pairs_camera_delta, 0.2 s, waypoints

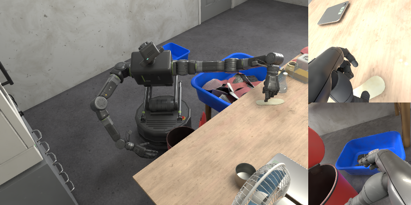R -16 322 1738, 78 3 63, 54 49 -69, 93, tips 15 -7 125, 21 100 126, 4 101 125, -13 102 122, -27 100 105. L 639 -32 1437, 2 72 69, 19 -68 71, 39, tips 15 -10 114, 15 -83 115, 6 -44 74, -10 -40 66, -21 -39 59. Camera 1793, -13 -75 -64

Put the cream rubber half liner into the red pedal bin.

R: position x=+0 y=+0 z=+0 grip=+1 thumb thumb_x=+0 thumb_y=+1 thumb_z=+0 index index_x=+0 index_y=+2 index_z=+0 middle middle_x=+0 middle_y=+0 middle_z=+0 ring ring_x=+0 ring_y=-1 ring_z=+0 little little_x=+0 little_y=+2 little_z=+0 | L: position x=+41 y=-14 z=-2 rotation rx=-1.6 ry=-5.6 rz=-4.8 grip=-1 thumb thumb_x=-1 thumb_y=-1 thumb_z=-1 index index_x=+0 index_y=-1 index_z=+0 middle middle_x=+0 middle_y=+0 middle_z=-1 ring ring_x=+0 ring_y=+0 ring_z=+0 little little_x=+0 little_y=+0 little_z=+0
